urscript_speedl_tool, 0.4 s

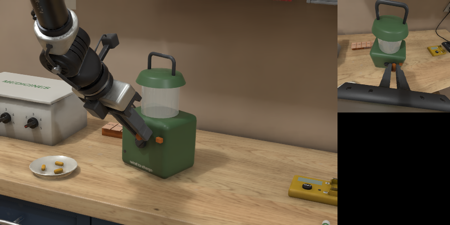R -42 383 1012, 46 72 52, 75 0 -66, 16. Camera 497, 1 32 95, 100 -4 0

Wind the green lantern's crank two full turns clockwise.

speedl(in_tool([-0.062, 0.012, 0.060, 0.00, 0.00, 0.00]), a=5)
rq_move(225)
